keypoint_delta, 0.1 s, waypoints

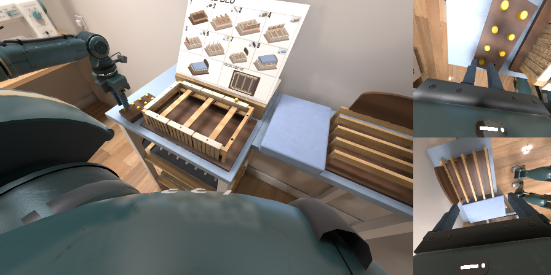R 490 115 233, 0 100 0, -52 0 -86, 110. L -319 406 488, 0 100 -1, 86 0 -52, 24. Base. Head 31 52. Camera 465, 0 78 62, 100 0 0

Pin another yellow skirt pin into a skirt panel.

R499500499502499502502502502 L501520499498500502498500502 B500500500 E499499
